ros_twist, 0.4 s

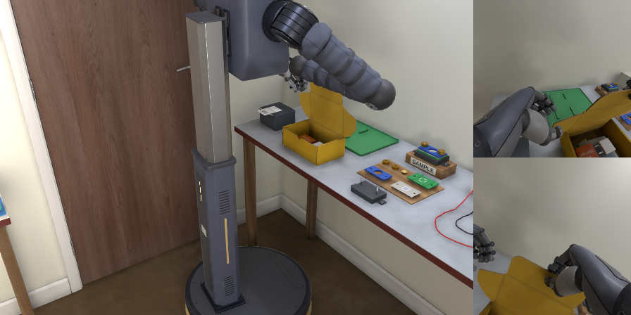R 372 47 271, 41 29 -87, 88 12 45, 0, tips 16 38 124, 21 51 126, 4 51 124, -13 49 122, -28 51 109. L 367 219 199, 9 -70 -71, -99 -12 -1, 30, tips 15 -24 125, 21 -70 126, 4 -70 125, -12 -70 122, -27 -72 109. Base. Camera -636 -1386 911, 35 80 -48, 91 -42 -4

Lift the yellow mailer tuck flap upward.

right_twist: {linear: {x: -0.048, y: -0.006, z: -0.023}, angular: {x: 0.10, y: -0.72, z: 0.00}}
right_gripper: {position: 0.000}
right_thumb: {thumb_x: 0.000, thumb_y: 0.000, thumb_z: 0.000}
right_index: {index_x: 0.000, index_y: 0.000, index_z: 0.000}
right_middle: {middle_x: 0.000, middle_y: 0.000, middle_z: 0.000}
right_ring: {ring_x: 0.000, ring_y: 0.000, ring_z: 0.000}
right_little: {little_x: 0.000, little_y: 0.000, little_z: 0.000}
left_twist: {linear: {x: 0.000, y: 0.000, z: 0.000}, angular: {x: 0.00, y: 0.00, z: 0.00}}
left_gripper: {position: 0.030}
left_thumb: {thumb_x: 0.000, thumb_y: 0.000, thumb_z: 0.000}
left_index: {index_x: 0.000, index_y: 0.000, index_z: 0.000}
left_middle: {middle_x: 0.000, middle_y: 0.000, middle_z: 0.000}
left_ring: {ring_x: 0.000, ring_y: 0.000, ring_z: 0.000}
left_little: {little_x: 0.000, little_y: 0.000, little_z: 0.000}
cmd_vel: {linear: {x: 0.000, y: 0.000}, angular: {z: 0.000}}
